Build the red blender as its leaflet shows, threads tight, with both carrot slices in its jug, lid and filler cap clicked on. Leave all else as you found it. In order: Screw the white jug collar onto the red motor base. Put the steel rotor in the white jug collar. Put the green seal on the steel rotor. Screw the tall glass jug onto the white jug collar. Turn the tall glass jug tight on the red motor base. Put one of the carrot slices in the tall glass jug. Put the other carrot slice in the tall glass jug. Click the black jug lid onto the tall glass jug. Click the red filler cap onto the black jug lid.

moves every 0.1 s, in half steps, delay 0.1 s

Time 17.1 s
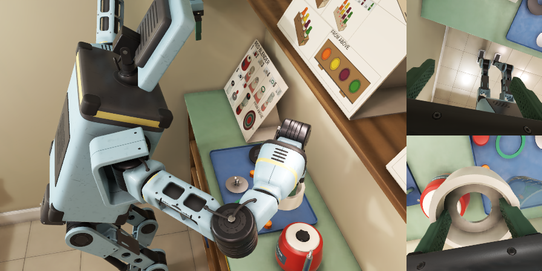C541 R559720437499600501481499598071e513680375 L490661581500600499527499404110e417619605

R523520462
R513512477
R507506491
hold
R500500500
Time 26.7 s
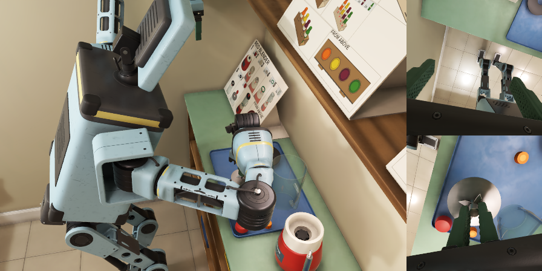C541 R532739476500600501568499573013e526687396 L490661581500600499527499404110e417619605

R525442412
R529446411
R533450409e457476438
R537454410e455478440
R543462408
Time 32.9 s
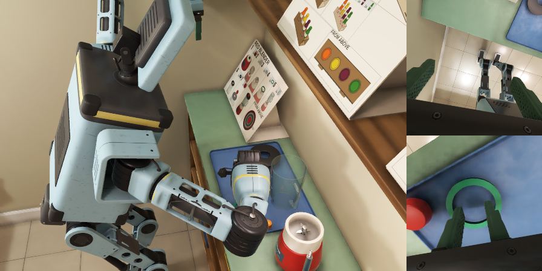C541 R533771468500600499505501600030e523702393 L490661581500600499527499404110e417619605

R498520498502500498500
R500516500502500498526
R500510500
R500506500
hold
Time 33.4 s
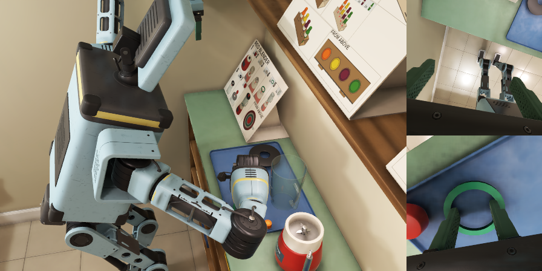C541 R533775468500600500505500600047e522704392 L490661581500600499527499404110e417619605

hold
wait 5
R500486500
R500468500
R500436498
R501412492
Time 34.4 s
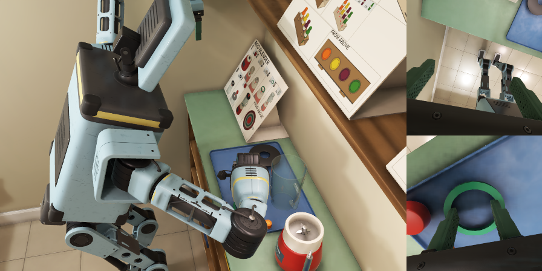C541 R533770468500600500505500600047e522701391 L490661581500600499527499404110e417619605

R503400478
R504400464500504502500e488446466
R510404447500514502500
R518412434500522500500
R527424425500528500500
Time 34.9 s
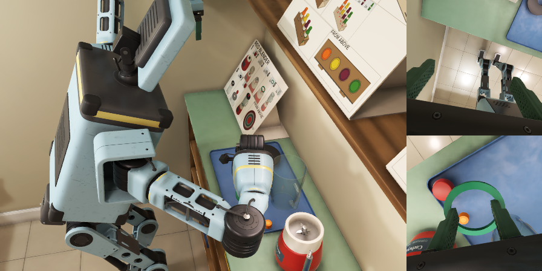C541 R535744458500600501512499599048e517688380 L490661581500600499527499404110e417619605

R538434420498528500500
R550446419498528502500
R558454418500528502500
R568462419500528500500
R576472422498528500500e486484486
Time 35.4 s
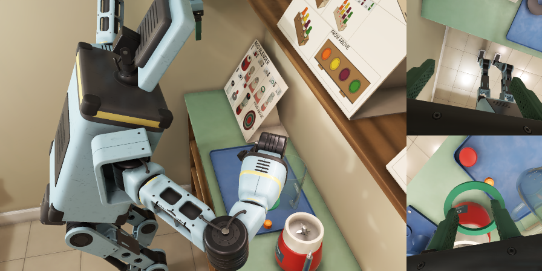C541 R548728437500600501538499593048e508683370 L490661581500600499527499404110e417619605

R581488431498528500500
R582502439500524498500
R568518454500516498500
R550528468498508500500
R530532483
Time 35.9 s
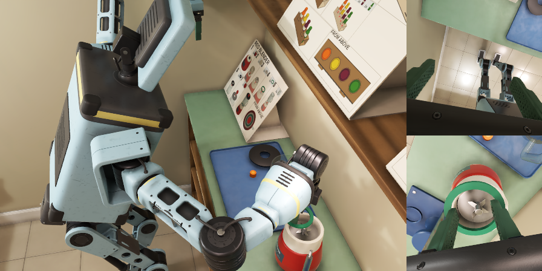C541 R567727421500600501556499583048e509683371 L490661581500600499527499404110e417619605

R515528496
R504514498500500498500
R500504500
hold
hold
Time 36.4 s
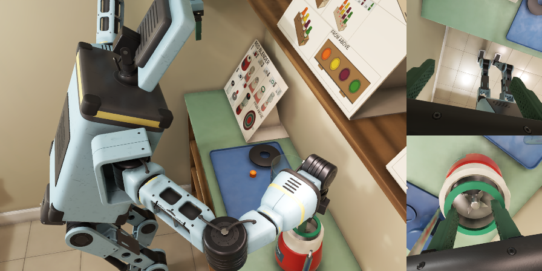C541 R570732419500600501556499583048e509684371 L490661581500600499527499404110e417619605

hold
R500502500
R500510500
R500518502
R500526502
R500530500
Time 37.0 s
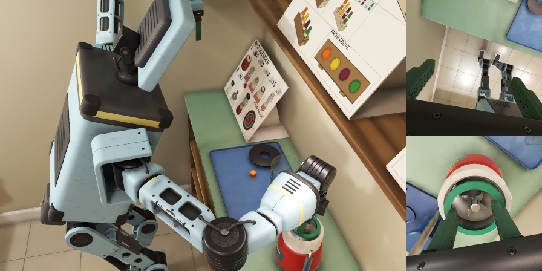C541 R570734420500600500556500583048e509685371 L490661581500600499527499404110e417619605

R500532500498500500500
R500528500
R500520500
R500514500
hold
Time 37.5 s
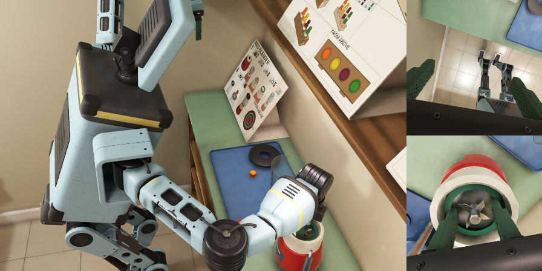C541 R570741420500600499556500583048e509687371 L490661581500600499527499404110e417619605

hold
hold
hold
R500502500500500500493
hold
hold
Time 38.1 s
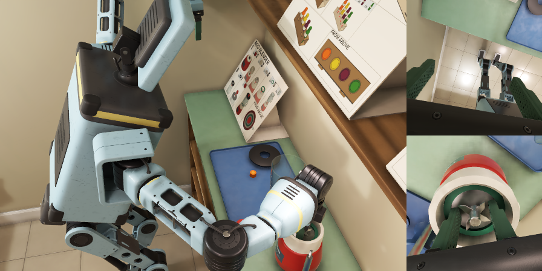C541 R570742420500600500556500583041e509687371 L490661581500600499527499404110e417619605

hold
R500494500
R500482500
R500462500500500500503
R500442502
R501430512500504500500
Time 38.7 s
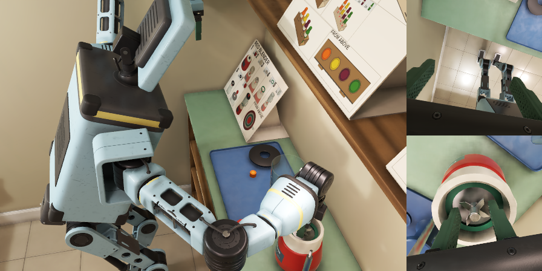C541 R570736420500600500556500583044e509685371 L490661581500600499527499404110e417619605

R498424532500508500500
R498428554500514500516e527468529
R497434576500518500500e539470545
R495444592500520502500e544476556
R494462602500522502500e545480564
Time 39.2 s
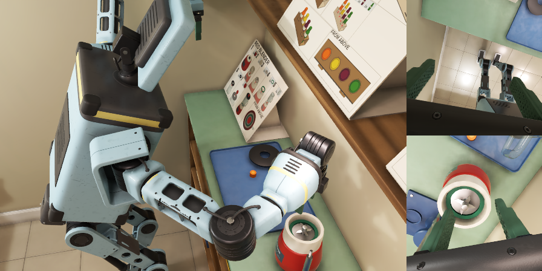C541 R569717433501600500565500576060e517679381 L490661581500600499527500404110e417620605

R497476606500522500500
R497496608500522500500
R495514608500522500500
R496528604502522498500
R495542592502518498500
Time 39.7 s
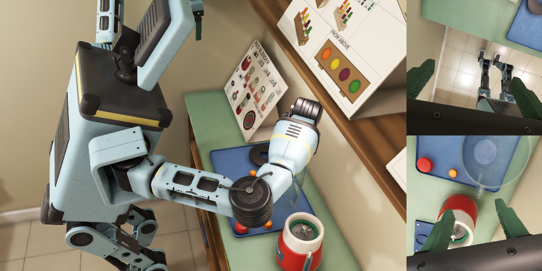C541 R568715462500600499580501560060e528677400 L490661581500600499527500404110e417619605

R495550572500512500500
R498548548
R499538526
R499524510
R500510502
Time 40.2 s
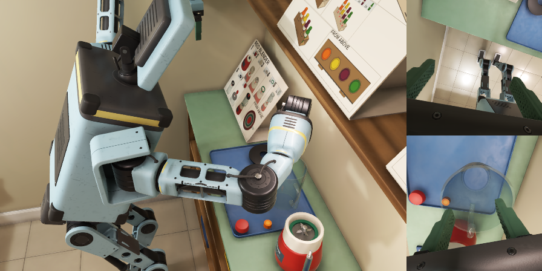C541 R567726476500600499584501554060e531681409 L490661581500600499527499404110e417619605

hold
hold
R504508497
R509520495
R508538497
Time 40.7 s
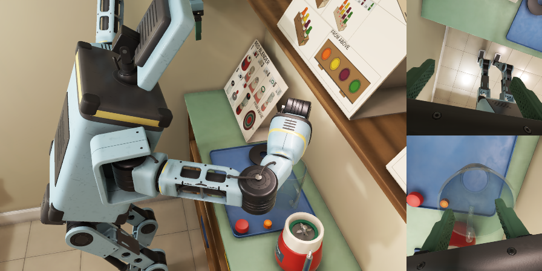C541 R567728476500600499584500554060e531682409 L490661581500600499527499404110e417619605

R504552500502500500500
R500554500e499520494
R498546500e499514494
R498532500
R500520500500500500535
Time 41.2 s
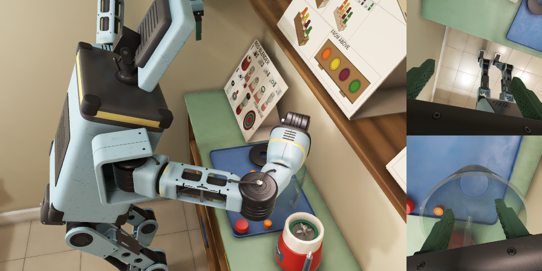C541 R568741476500600500584500554060e531688408 L490661581500600499527499404110e417619605

R502510500
R500506500
R500502500
hold
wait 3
R500488500
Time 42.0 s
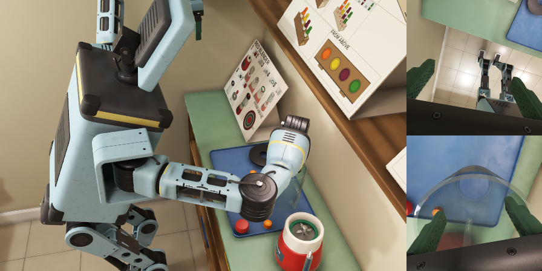C541 R568743476500600500584500554085e531689408 L490661581500600499527499404110e417619605

R498470498
R495438495
R487414488
R479402477
R469402470500494498500
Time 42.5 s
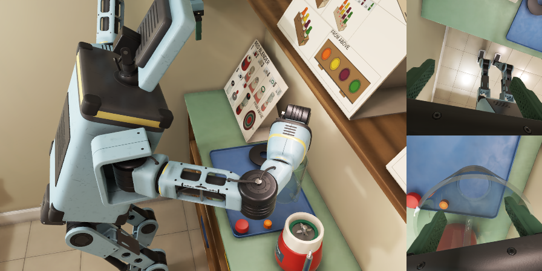C541 R565727473500600500584500554086e530682405 L490661581500600499527499404110e417619605

R462406461500474500500
R455410454500454500500e477458453
R448420443500442500500e469452442
R445430435500436500500e461454435
R448448427498438500500e456466432 Le498500500
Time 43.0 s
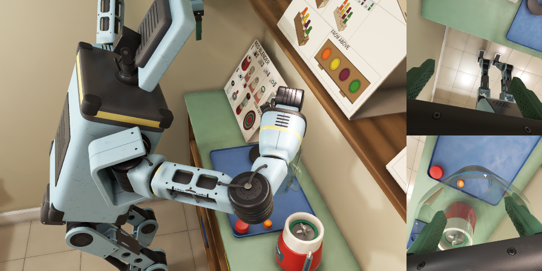C541 R555706461500600501560499580086e525673395 L490661581500600499527499404110e417619605

R453462422498440500500e452480432
R466476417500444500500
R482488417500448500500
R506494420498450500500
R525498426498450500500
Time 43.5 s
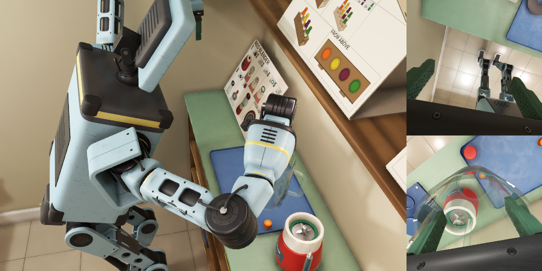C541 R547699438500600501506499600086e511671374 L490661581500600499527499404110e417620605

R538496436498454500500
R544494449498460500500
R536494466500472500500
R524494481500482500500
R511494491
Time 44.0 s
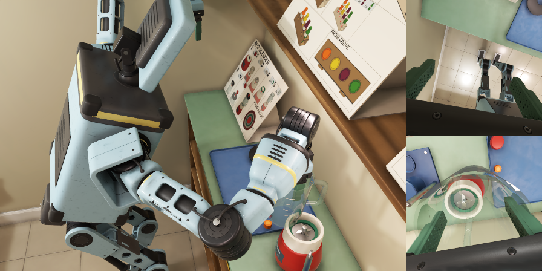C541 R556699426499600501475499597086e509673372 L490661581500600499527499404110e417620605

hold
hold
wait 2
R509496495500494500500
R519494490500488500500e502492504
R532492484498484498500
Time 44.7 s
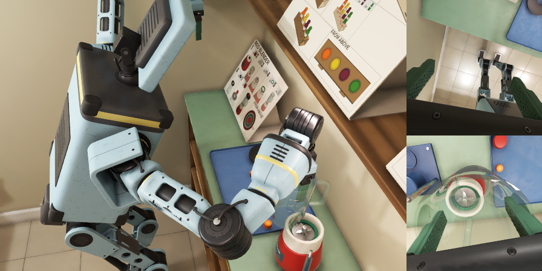C541 R558699425499600500470499595086e509672372 L490661581500600499527499404110e417619605

R543490479498484498500
R543494479
R538498484
R527504491500498498500
R517508494
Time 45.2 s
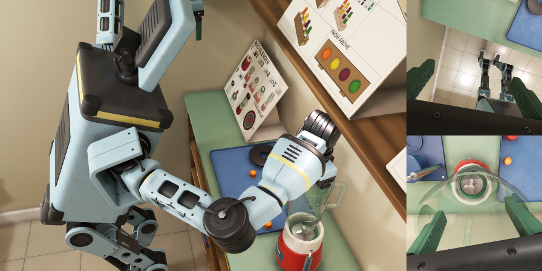C541 R568698420499600500462500592086e512671375 L490661581500600499527500404110e417619605

R509516495
R502524498
R500528500
R500526500
R500518500
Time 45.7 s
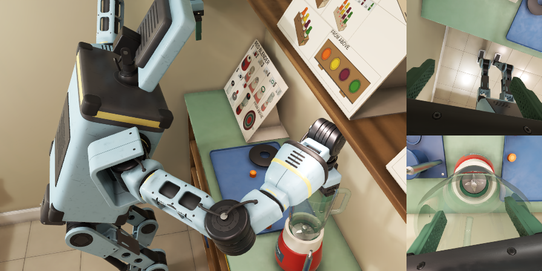C541 R570705419500600500461500592086e512674374 L490661581500600499527499404110e417619605

R498512500
hold
hold
hold
R500508502498546500500
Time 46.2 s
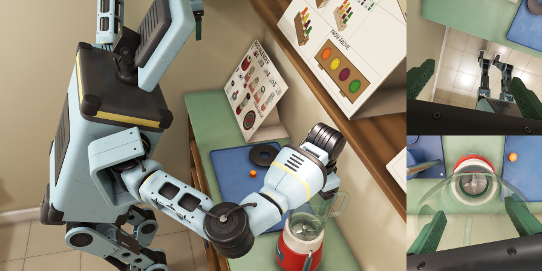C541 R570706419501600501461500592086e511675374 L490661581500600499527499404110e417619605

R500508502498592500500e500496500
R500508502500608502500e502494502
R498508500500608502500
R498508502500608502500
R498508500500608502500
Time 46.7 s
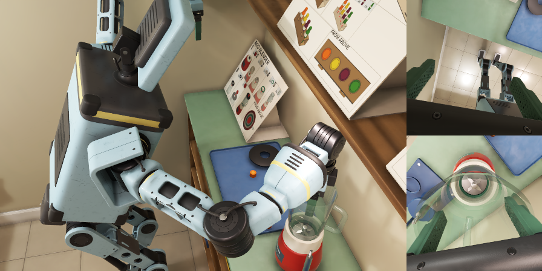C541 R570706419500600500551500586086e512674374 L490661581500600499527499404110e417619605

R498506502500610500500
R498506502502610500500e498496498
R500508502502610500500
R500508502502608500500
R500506500502608500500
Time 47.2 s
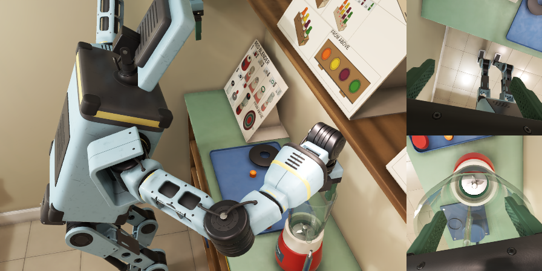C541 R570706419500600499600500501086e512674375 L490661581500600499527499404110e417619605

R498506502502608500500
R498506502502608500500e497496496
R498506502502608498500
R498506502502608498500
R500508502502608500500
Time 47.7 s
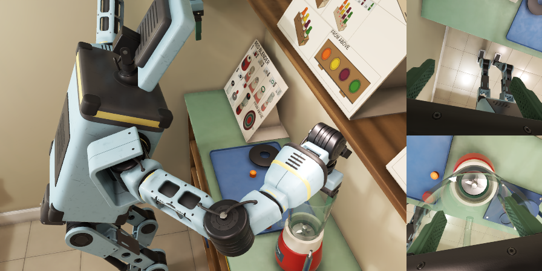C541 R570707419500600500553500415086e511673374 L490661581500600499527499404110e417619605

R500508502502608500500
R500508502502608498500e497498494
R498506502502608498500e495496493
R498506502502608498500
R500508502502608498500
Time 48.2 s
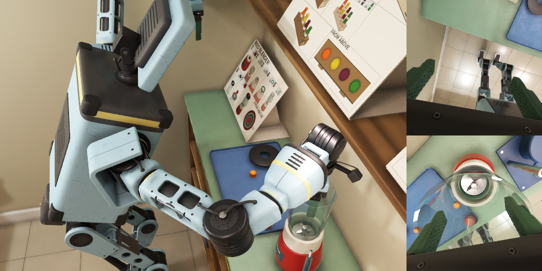C541 R570707419500600500456500410086e511673374 L490661581500600499527499404110e417619605

R500508502502608498500
R500508502500610498500e498496496
R500506502500608498500
R500508502500608498500
R500506502500608498500
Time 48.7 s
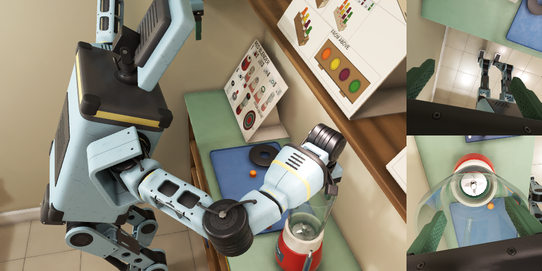C541 R570707419500600500400500490086e511672374 L490661581500600499527499404110e417619605

R500506502500608498500
R500506502500600498500e498498496
R500506502500564498500
hold
hold
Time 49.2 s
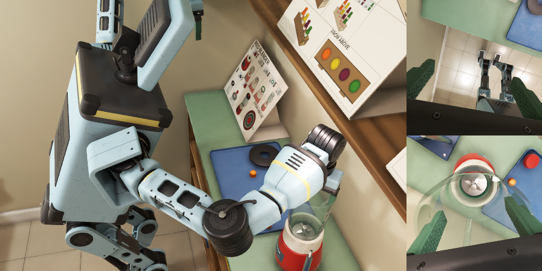C541 R570707419500600500417500556086e511672374 L490661581500600499527499404110e417619605

hold
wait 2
R500506502498500498490
R500506502498500498490
R500504500500500498494
R500502500500500500500
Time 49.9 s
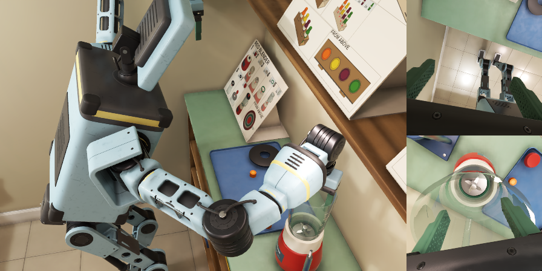C541 R570708420501600500417500556070e511672374 L490661581500600499527499404110e417619605

R500500500500498500500
R500500500500468500500
R500498500500428500500
R500498500498404500500
R500498500498396500500e500498498
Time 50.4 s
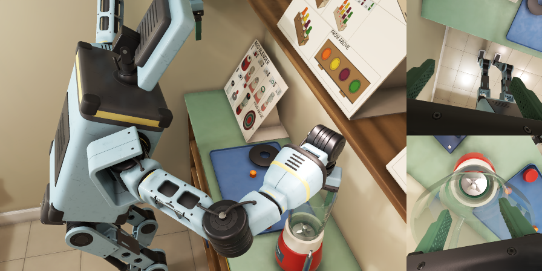C541 R570708420500600500403500523070e511673374 L490661581500600499527499404110e417619605

R498500500500396500500
R500500500500396500500
R500500500500396500500
R500500500498396500500
R500500500498396500500e500498500
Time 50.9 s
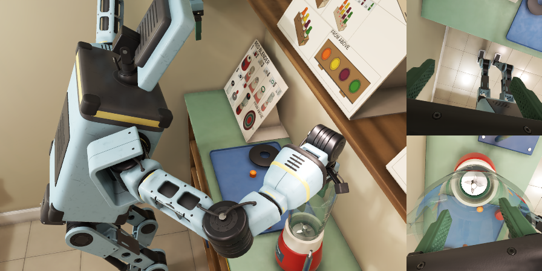C541 R570707419500600500433501426070e511674374 L490661581500600499527499404110e417619605

R500500500500394500500
R500500500500396500500
R500502500500396500500
R500500500500396500500
R500500500498396500500e502496500
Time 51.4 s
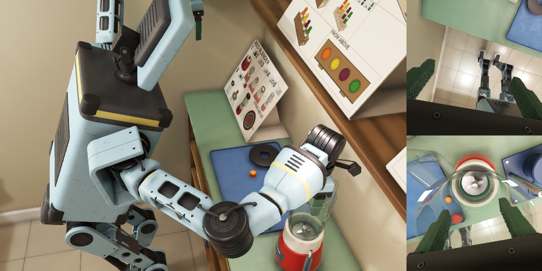C541 R570708420500600501524501403070e511674374 L490661581500600499527499404110e417619605

R500500500498396500500
R500498500500396500500
R500498500500396500500
R500502500500394500500
R500502500500396500500e498496498
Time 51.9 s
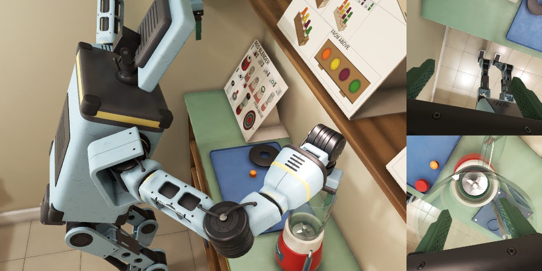C541 R570708420500600500594500466070e511674374 L490661581500600499527499404110e417619605

R500500500498396500500
R500498500498396500500
R500500500500396502525
R500500500500424502500
R500500500500464500500
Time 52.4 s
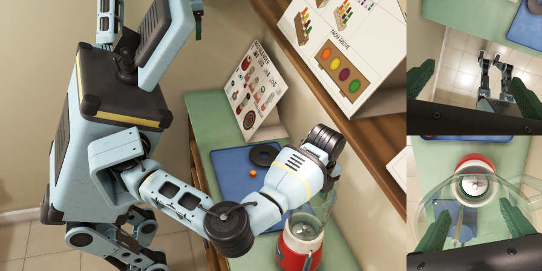C541 R570707420499600500585501552081e512674374 L490661581500600499527499404110e417619605

R500502500500488500500
R500502500500498500500
R500502500500532498500
R500504500500574500500
R500506500500598500500e498496498
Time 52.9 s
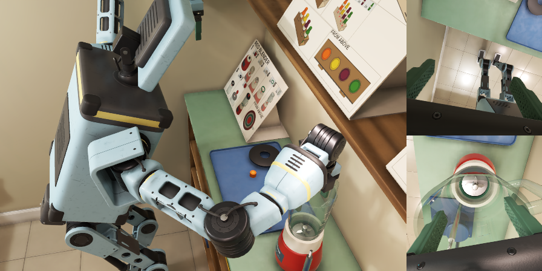C541 R570707420499600500594501534084e512675374 L490661581500600499527499404110e417619605

R498506500500604498500
R498508500500606500500
R500508498500606500500
R498510500500604500500
R498510500500604500500e497498496
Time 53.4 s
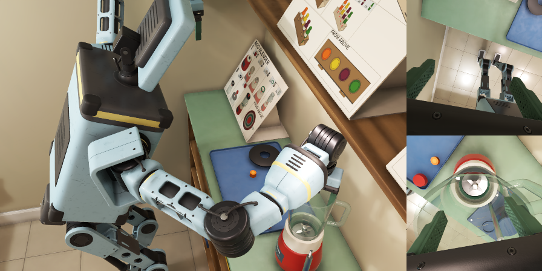C541 R571708420499600500581501441084e512674374 L490661581500600499527499404110e417619605

R498512500500604500500e493496493
R498514500500604500500
R498514500500604500500
R498516500500604500500
R498516502502606500500
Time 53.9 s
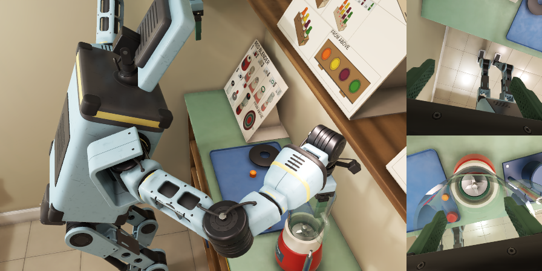C541 R570708419500600500506500400084e511673374 L490661581500600499527499404110e417619605

R498518502502606500500
R500518502502604500500e495500493
R500520502502602500500e497498496
R500520504502604500500e497502496
R500522504502604500500e497506496
